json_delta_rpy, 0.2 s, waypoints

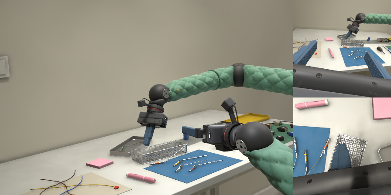R 844 -295 76, 31 48 -82, 84 -54 0, 0. L 686 154 233, 44 -90 -7, -90 -43 -11, 110. Camera 863 1308 534, -2 -99 -17, -100 3 -5

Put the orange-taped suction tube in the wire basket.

{"right": {"position": {"x": -3.8, "y": 7.7, "z": 2.0}, "rotation": {"roll": -1.0, "pitch": 1.3, "yaw": -3.0}, "grip": 0.24}, "left": {"position": {"x": 0.8, "y": -0.8, "z": -0.6}}}
